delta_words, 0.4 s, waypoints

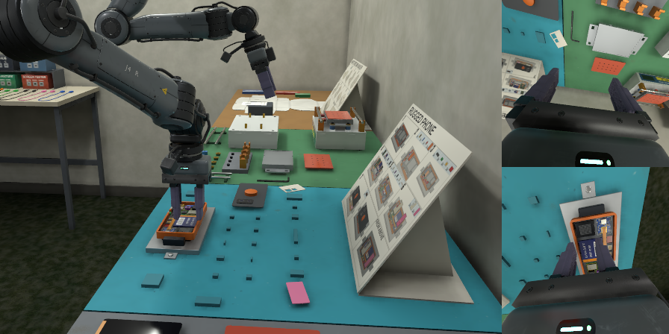R -130 397 901, -1 100 0, -100 -1 6, 37. L 56 201 1327, 34 94 -3, 7 0 100, 94. Base. Camera 458, 0 31 95, 100 -1 0

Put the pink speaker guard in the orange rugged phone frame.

R right 101 down 4 near 105 ccw 4 L right 0 B500500500
